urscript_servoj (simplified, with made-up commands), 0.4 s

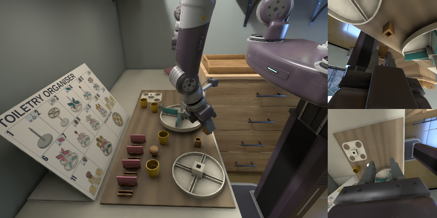R joints 20 41 -8 126 0 21 -110, 389 -307 208, 0 0 -100, -100 0 0, 42. L joints -11 46 30 95 32 36 8, 308 68 95, -43 -23 -87, 47 -88 0, 23. Torso joints 868. Base. Camera 437 529 449, 5 -85 -52, -100 -4 -2
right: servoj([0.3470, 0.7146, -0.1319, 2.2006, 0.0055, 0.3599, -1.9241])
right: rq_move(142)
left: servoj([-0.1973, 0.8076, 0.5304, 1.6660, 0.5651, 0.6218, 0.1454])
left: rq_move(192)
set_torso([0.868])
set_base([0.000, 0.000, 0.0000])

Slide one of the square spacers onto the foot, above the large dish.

right: servoj([0.3467, 0.7154, -0.1322, 2.1994, 0.0050, 0.3601, -1.9232])
left: servoj([-0.2399, 0.5859, 0.4573, 1.7854, 0.7381, 0.7124, 0.4168])
left: rq_move(255)
set_base([0.000, 0.000, -0.0001])
